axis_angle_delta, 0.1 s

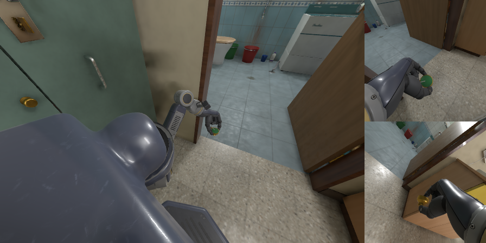R 440 -413 550, 41 -9 -91, 85 40 34, 12, tips 15 29 125, 15 66 125, 7 45 63, -10 43 56, -22 41 51. L 442 300 530, 0 -50 -87, -100 0 0, 21, tips 15 -22 124, 15 -71 126, 6 -45 62, -10 -43 56, -22 -42 51. Base. Head 55 45. Camera 78 67 993, 40 58 -71, 82 -57 0

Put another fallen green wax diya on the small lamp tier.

right position: 0.0 0.0 1.9; gripper: 0.0; thumb: 0.1 1.4 -0.4; index: 0.2 -1.4 -0.4; middle: 0.0 0.0 0.0; ring: 0.0 0.0 0.0; little: 0.1 -0.1 0.0
left position: 0.0 -0.1 2.0; rotation: -0.23 -0.94 0.24 0.1; gripper: 0.6; thumb: 0.1 -1.4 -0.3; index: 0.2 1.4 -0.3; middle: 0.0 0.1 0.0; ring: 0.0 0.1 0.0; little: 0.0 0.0 0.0
base: 0.0 0.0 0.0
